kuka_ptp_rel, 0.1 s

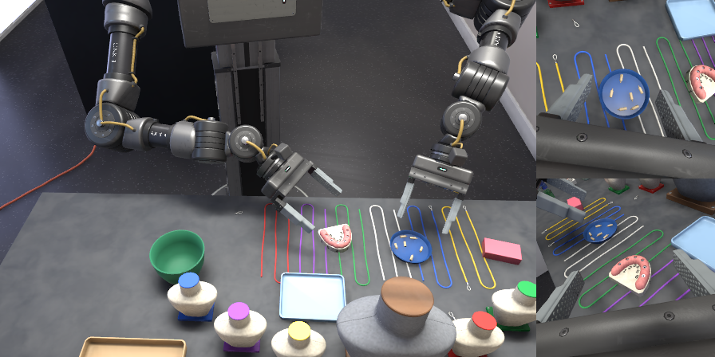R joints 45 18 -69 98 -14 -38 -123, 591 69 77, 62 66 -43, 73 -68 0, 110. L joints 78 49 -97 92 -30 -8 -94, 663 260 78, 54 -44 -72, -63 -78 0, 79. Torso joints 775. Camera 1187 -133 759, -71 11 -69, 17 99 -2

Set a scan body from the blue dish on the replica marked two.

L: PTP_REL {A1 -1.29, A2 0.35, A3 0.08, A4 -0.75, A5 2.26, A6 0.60, A7 -1.45}
L: GRIP(39.1)
